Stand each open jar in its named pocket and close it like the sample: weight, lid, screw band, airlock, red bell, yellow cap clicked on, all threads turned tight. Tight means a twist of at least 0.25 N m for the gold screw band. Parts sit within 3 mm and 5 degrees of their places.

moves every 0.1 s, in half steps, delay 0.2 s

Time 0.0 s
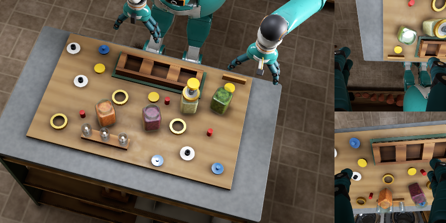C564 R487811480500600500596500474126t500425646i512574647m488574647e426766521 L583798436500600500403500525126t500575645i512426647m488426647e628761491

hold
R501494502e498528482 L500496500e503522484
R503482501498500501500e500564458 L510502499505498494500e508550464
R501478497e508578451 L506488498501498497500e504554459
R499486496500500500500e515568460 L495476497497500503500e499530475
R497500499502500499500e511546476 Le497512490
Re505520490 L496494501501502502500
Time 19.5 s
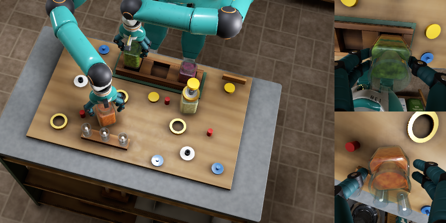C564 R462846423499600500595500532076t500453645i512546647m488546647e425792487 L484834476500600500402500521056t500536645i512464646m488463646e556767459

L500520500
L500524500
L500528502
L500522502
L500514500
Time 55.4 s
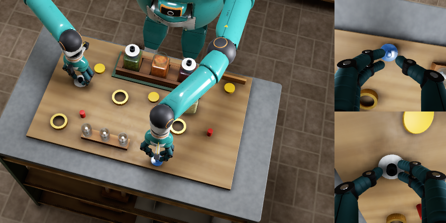C564 R434858461499600500593501463025t500479646i512520647m488521647e393793522 L509850384498599485401500513017t500518645i512483647m488483646e556794451

L500508500
L500516500498502498500
L500524500
L500526500
L500524500
L500518500
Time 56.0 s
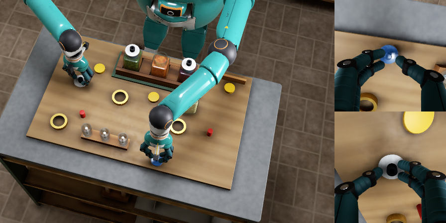C564 R434858461499600500593501463025t500479646i512520647m488521647e393793522 L509855384498599484401500514017t500518645i512483647m488483646e557796451

hold
hold
hold
L500504500t500496500i500505500m500504500
L500506500
Lm500504500
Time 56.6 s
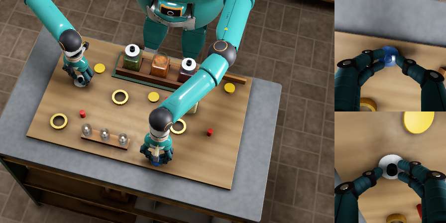C564 R434858461499600500593501463025t500479646i512520647m488521647e393793522 L509857384498599484401500514017t500518645i512483647m488483646e557797451

Lt500496500i500505500m500504500
Lt500496500i500505500m500504500
Lt500496500i500505500m500504500
Lt500501500i500501500m500505500
Lt500499499i500502499m500501499
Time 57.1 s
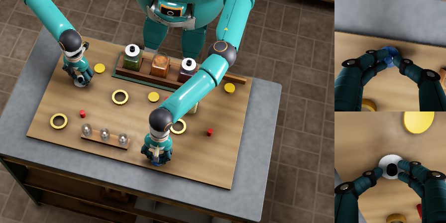C564 R434858461499600500593501463025t500479646i512520647m488521647e393793522 L509858384498599484401500514006t500512645i512490647m488489646e557797451

L500492500t500497499i500503499m500501499
L498478502t500495499
L500454514
L502434532t500497499m500502499
L502422557500498500500m500503499
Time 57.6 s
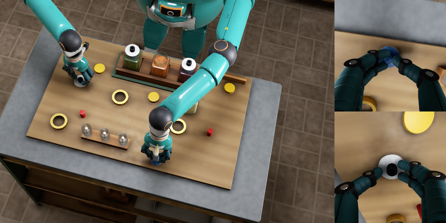C564 R434859460499600500593501463025t500479646i512520647m488521647e393793522 L509853385498599484401500514004t500511645i512491647m488489646e559794450

L500418579
L500418595502498500500e562428507
L502418607502496500500e555432515
L503428611e548438518
L502446613502498500500
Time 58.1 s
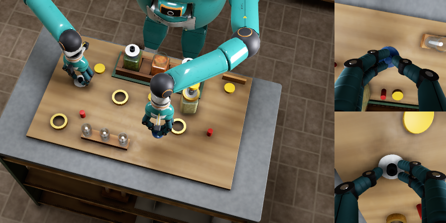C564 R434858460499600500593501463025t500479646i512520647m488521647e393793522 L509831407498599483401500512004t500511645i512491647m488489646e575776452

L500464614502498500500
L501486613504496499500
L501496611
L501500611502498500500
L501500613e500472514
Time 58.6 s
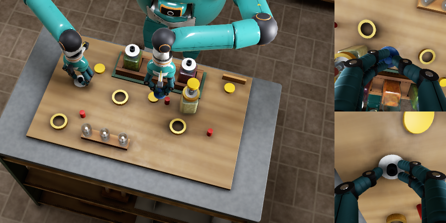C564 R434859461499600500593501463025t500479646i512520647m488521647e393793522 L509823437498599484400500510004t500511645i512491647m488489646e584766456

L501500611502496500500e493470516
L501500601e488476512
L501500587502498498500e484478511
L501500563
L501502538
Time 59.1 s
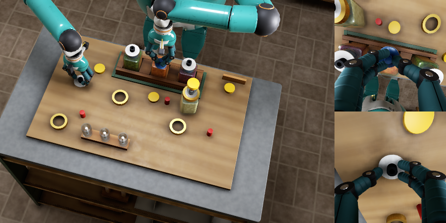C564 R434858461499600500593501463025t500479646i512520647m488521647e393793522 L509823465499599483400500508004t500511645i512491647m488489646e582759459

L499500518
hold
L500500500
hold
hold
L500504498502500500500
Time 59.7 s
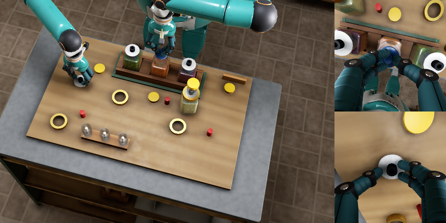C564 R434858461499600500593501463025t500479646i512520647m488521647e393793522 L509824470500599484400501508004t500511645i512491647m488489646e581758460

L499510496
L499514496502500500500
L500516500
L500516500
L500518500
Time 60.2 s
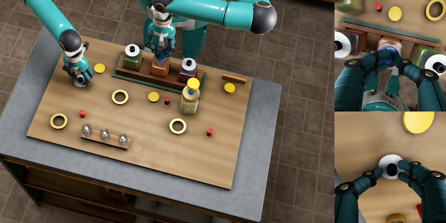C564 R434858461499600500593501463025t500479646i512520647m488521647e393793522 L509826470500599485400501508004t500511645i512491647m488489646e580760459

L500514500
L500510500
hold
hold
hold
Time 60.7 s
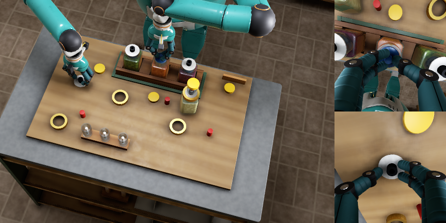C564 R434858461499600500593501463025t500479646i512520647m488521647e393793522 L509830470500599485400501507004t500511645i512491647m488489646e580761458

R500502500t500505500i500495500m500495500 L500498500t500498499i500502499m500501500
Lt500499500i500501500m500501500
R500502500t500505500i500495500m500494500 L500498500t500501500i500499500m500499500
Rt500505500i500495500m500494500 Lt500503500i500497500m500497500
Rt500505500i500495500m500494500 Lt500504500i500496500m500496500
Rt500505500i500495500m500494500 L500498500t500507500i500490500m500492500
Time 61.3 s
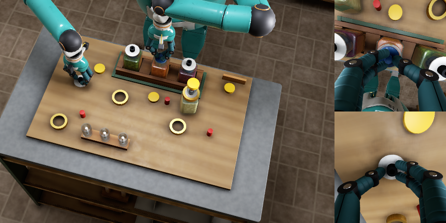C564 R434859461499600500593501463014t500484646i512515647m488515647e393793522 L509829470500599485400501508006t500512646i512490647m488488647e580761458

Rt500502499i500498499m500498499 L497484496500498500500t500515500i500484500m500485500
R500498500t500504498i500498498m500497498 L493470485500496500500t500521500i500478500m500478500
R502490502 L485464458502492500500t500525500i500475500m500475500
R506478501i500498499 L475466429504486499500m500483500
R521456502t500503499 L475480403506480501500i500489499m500490500e485510495
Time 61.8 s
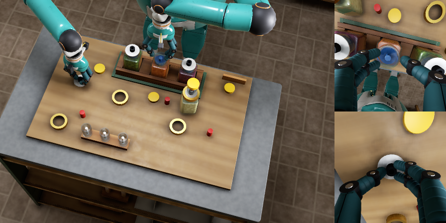C564 R435858461499600500593501463011t500485646i512514646m488513647e393793522 L507824466500599486400501504048t500533646i512469647m488467647e580760459

R541434505 L484494385508476501500
R568420508 L503500380509474503500
R587414511 L524504384507472503500
R600412513 L550510392505472503500
R606412514e551454444 L570520401507474503500
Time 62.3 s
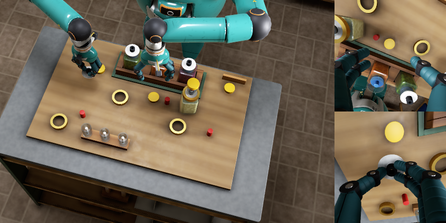C564 R448840462499600499593500463011t500486646i512514647m488513647e397787516 L506821437501600494402500482069t500544646i512458647m488458647e578766456

R608418514e561452441 L581544415507476503500
R608428514e565456442 L582566433504480501500e556530494
R606448514502500500500e569464443 L562580459502486502500e546532494
R606468514e574468447 L535586480500492502500
R606490514 L515586493
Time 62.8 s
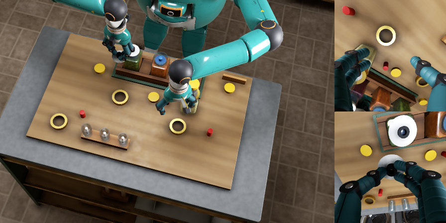C564 R478820466499600499593501463011t500486646i512514647m488513647e414775501 L526834416500600500407500463069t500544646i512458646m488458647e591775453

R604502514 L504574499
R593520512 L500556500
R579530511 L498536500
R556528508 L498516500
R533520504
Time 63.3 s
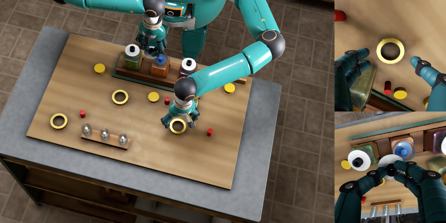C564 R504822470499600500593501463011t500486646i512514647m488513647e433773489 L528852415500600499408499462069t500544646i512458646m488458647e592783451

R514510502500500500500
hold
R500500500
hold
R500502500 L500502500
R500506500 L500508500
R500510500 L498516500
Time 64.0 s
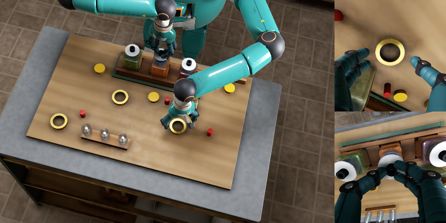C564 R509825470499600500593501463011t500486646i512514647m488513647e437774487 L528853415500600499408499462069t500544646i512458646m488458647e592783451

R500512500 L498524500
R500512500 L498528498
R500512500 L500524500
R500512500 L500518500
R500510500
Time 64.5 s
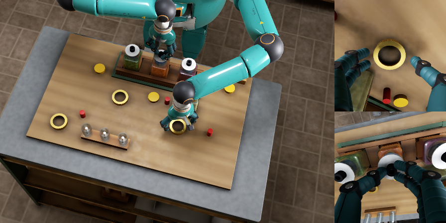C564 R509828470499600500593501463011t500486646i512514647m488513647e437776486 L527858415500600499408499462069t500544646i512458646m488458647e592786450

R500508500
hold
R500502500
hold
hold
R500500500t500502499i500499500m500499500 L500502500t500495500i500505500m500505500
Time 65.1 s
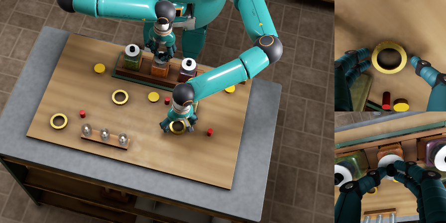C564 R509829470499600500593501463011t500486646i512514646m488513647e437777486 L527860415500600499408499462069t500544646i512458646m488458647e592786450

Rt500499500i500500501m500500501 L500504500
Rt500498500i500502500m500502500 Li500505500
Rt500497500i500503500m500503500 Lt500495500i500505500m500505500
Rt500496500i500504499m500504499 Lt500495500i500505500m500505500
R500498500t500492500i500508500m500508500 Lt500495500i500505500m500505500
R500486500t500485500i500515500m500515500 Lt500495500i500505500m500505500
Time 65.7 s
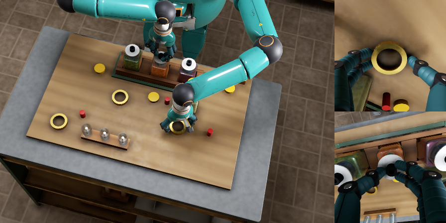C564 R509829470499600500593501463017t500483646i512517647m488516647e437777486 L527860415500600499408499461056t500537646i512464647m488464647e592787450

R498472498t500479500i500522500m500522500 L500498500t500496499i500502500m500503499
R493466497500498500500t500480500i500520500m500521500e497480509 L500484500t500488497i500508498m500509498
R486468490500492500500e494478511 L500466500t500481495i500514497m500514497
R466480478500482500500e476496512 L500438498t500479495i500515497m500516497
R441494466500472500500 L502414498500498498500t500479495i500516497m500517497
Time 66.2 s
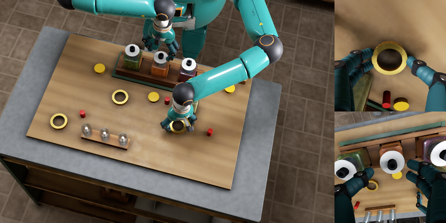C564 R507823469499600500594501465064t500459646i512540647m488540647e436773487 L527857415500600499408499462052t500535645i512466646m488466647e592785450

R418498451500462498500 L500398498
R403500442500454500500i500501500 L498396500
R396500437498450500500 L500394500
R398502437498448500500 L500394502502496500500e489452516
R398506439498448500500 L502398514502480500500
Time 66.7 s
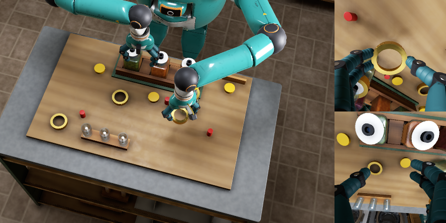C564 R485822456500600500600500501068t500457646i512542647m488542647e422779493 L527830415500600499408499461051t500534645i512466646m488466647e592774453

R396514437498448500500e467516520 L505408530500462498500
R396528437498448502500 L509432549500438498500
R396544437498448502500 L511458565500416500500
R396562439498450500500 L515482573502406500500
R396570437498450500500 L513494575502402500500e535468528
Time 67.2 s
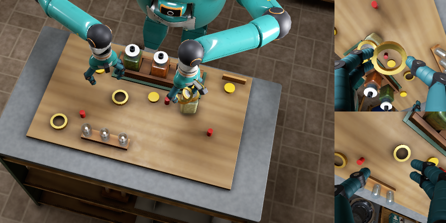C564 R456828439500600500588500547068t500457646i512542647m488542647e413786498 L529809426500600499434499425051t500534645i512466646m488466647e594762459

R398574437498448502500 L513500575502402500500e534466531
R400572438498448502500 L513500577500402500500
R407568441498452500500 L515500576500402500500
R418562447498458500500 L513500575500400500500
R441544462496470503500 L513502573502402500500e526490520
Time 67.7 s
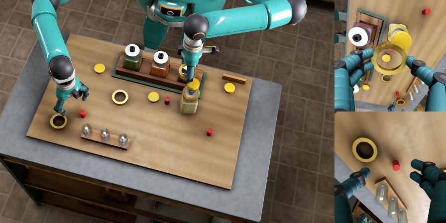C564 R428847423501600501558499581068t500457646i512542647m488542647e413796496 L532809446500600499519499402051t500534645i512466646m488466647e604754467

R463526476496482503500 L512508571502410500500e526506508
R485512486498490502500 L512524557500428500500e521510502
R497502494 L509542537500448500500
L503560520502472500500
L501568508502490502500
